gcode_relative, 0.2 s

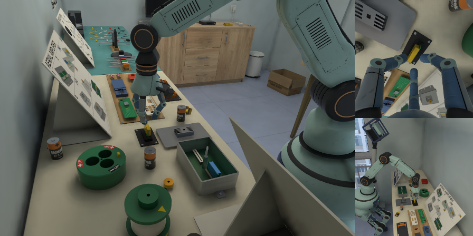R 517 -8 900, 0 0 -100, 92 40 0, 30, tips 0 -23 146, 20 11 146, -20 12 146. Base. Camera 401 634 1287, 2 -86 -51, -100 -6 6

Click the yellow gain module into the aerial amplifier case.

G91 G1 X1.4 Y0.8 Z-17.9 A0.0 B0.0 C0.0 S30.2
